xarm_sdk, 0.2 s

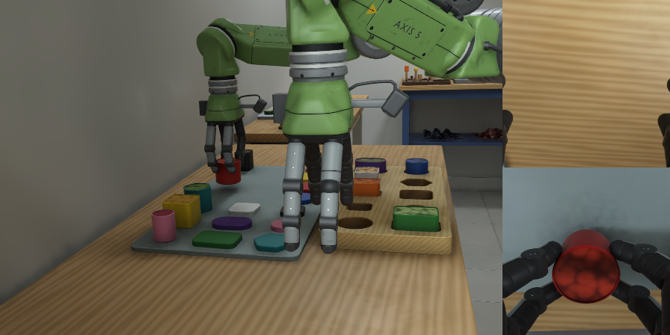R 625 -52 65, 0 0 -100, 0 100 0, 37, tips 19 -26 146, 18 26 147, -18 26 146, -18 -26 146. L 341 459 137, 0 0 -100, 0 100 0, 126, tips 18 74 147, 18 -74 147, -18 -74 147, -18 74 147. Base. Camera 244 1045 342, 28 -93 -24, -96 -27 -5
right.set_servo_cartesian([625.3, -52.2, 64.6, 179.9, 0.2, 180.0])
right.set_gripper_position(247)
right.move_thumb(18.7, -26.3, 146.3)
right.move_index(18.4, 26.3, 146.7)
right.move_middle(-18.4, 26.2, 146.0)
right.move_ring(-18.4, -26.2, 146.4)
left.set_servo_cartesian([341.3, 459.2, 137.5, 179.9, -0.2, 180.0])
left.set_gripper_position(850)
left.move_thumb(18.4, 74.0, 146.6)
left.move_index(18.4, -74.1, 146.5)
left.move_middle(-18.4, -74.1, 146.5)
left.move_ring(-18.4, 74.1, 146.5)
base.move(0.0, 0.0, 0.0)

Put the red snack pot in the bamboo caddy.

right.set_servo_cartesian([585.9, -20.5, 74.9, 180.0, 0.0, 180.0])
right.set_gripper_position(144)
right.move_thumb(18.7, -15.3, 143.3)
right.move_index(18.4, 11.3, 142.1)
right.move_middle(-18.4, 12.2, 142.5)
right.move_ring(-18.4, -11.2, 141.9)
left.set_servo_cartesian([340.5, 459.4, 137.7, 179.9, -0.1, 180.0])
